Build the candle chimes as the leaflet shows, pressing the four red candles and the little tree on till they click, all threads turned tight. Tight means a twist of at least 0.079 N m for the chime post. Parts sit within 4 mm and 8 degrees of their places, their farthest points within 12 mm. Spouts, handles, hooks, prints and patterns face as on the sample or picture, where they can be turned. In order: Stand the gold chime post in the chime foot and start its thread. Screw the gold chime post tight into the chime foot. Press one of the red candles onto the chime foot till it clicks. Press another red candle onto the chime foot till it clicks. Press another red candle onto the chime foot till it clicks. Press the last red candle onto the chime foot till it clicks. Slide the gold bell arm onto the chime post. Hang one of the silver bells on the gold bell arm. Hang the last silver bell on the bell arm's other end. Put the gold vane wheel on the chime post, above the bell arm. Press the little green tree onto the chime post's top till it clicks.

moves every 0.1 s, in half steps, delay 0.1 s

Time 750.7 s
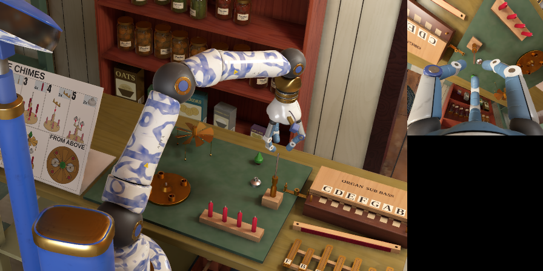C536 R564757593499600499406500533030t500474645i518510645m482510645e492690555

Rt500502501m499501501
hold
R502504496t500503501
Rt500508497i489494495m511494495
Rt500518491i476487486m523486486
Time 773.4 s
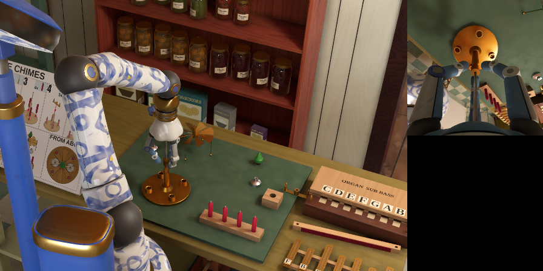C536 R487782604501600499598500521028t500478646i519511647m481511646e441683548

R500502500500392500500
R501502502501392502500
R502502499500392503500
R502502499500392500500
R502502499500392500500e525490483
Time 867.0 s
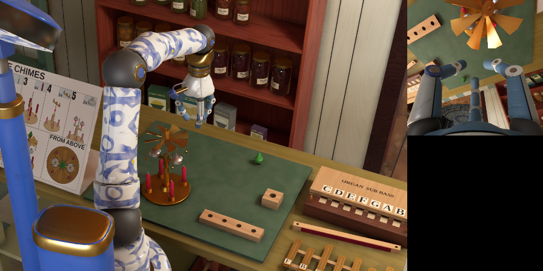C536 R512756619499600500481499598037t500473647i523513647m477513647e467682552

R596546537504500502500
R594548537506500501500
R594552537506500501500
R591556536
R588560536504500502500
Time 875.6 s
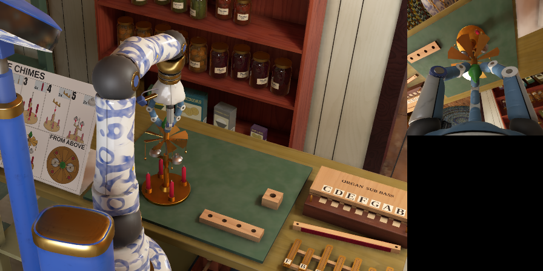C536 R487751605495600504481495598020t500482645i515510645m485509645e463671528

hold
R500522500
R500524500
R500524500
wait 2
R500512500t500514493i482489490m518489489
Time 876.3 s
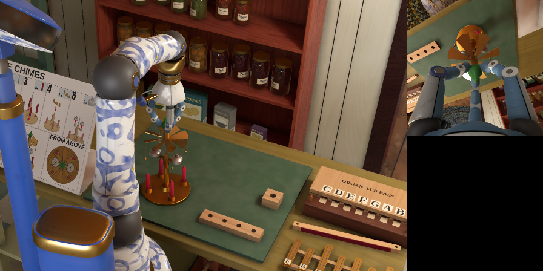C536 R487752605496600504481495598020t500482645i516510644m485510645e463671528

R500504500t500505498i493496497m507496497
R502502499t500499500i500500501m500500501
R502500499t500499500i501501500m499501500
R502490499t500499500
R502474499t500498499i501501499m499501499
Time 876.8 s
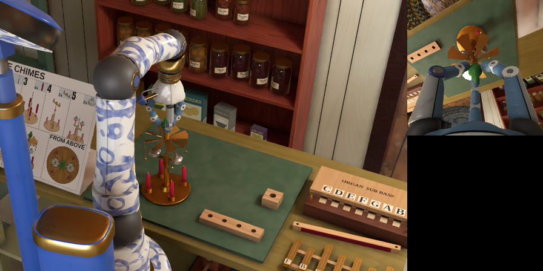C536 R487751605495600503481496598025t500480645i518511646m483511646e463671527

R512448493t500494500i505502500m495503500
R526434488t500487501i512506501m488506501
R557452476m488506501
R583478467t500492501
R592490462i504502500
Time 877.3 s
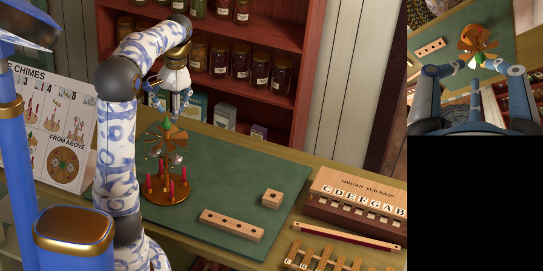C536 R495738601495600504481495598049t500467646i528516646m472516646e466671524

R584494466
R564498471t500499500
R542502483
R521502491
hold
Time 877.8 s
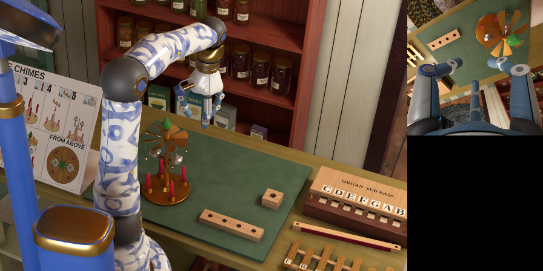C536 R512737594495600504481495598055t500465646i530518646m470518646e468671525

hold
hold
hold
hold
hold
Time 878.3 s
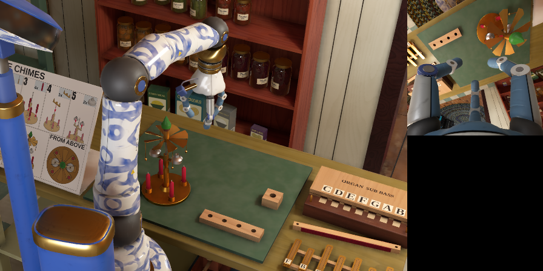C536 R512737594495600503481496598055t500465646i531518646m470518646e468671525

hold
hold
hold
hold
hold
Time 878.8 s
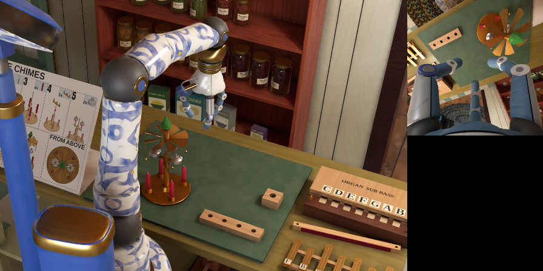C536 R512737594495600503481496598055t500465646i531518646m470518646e468671525

done
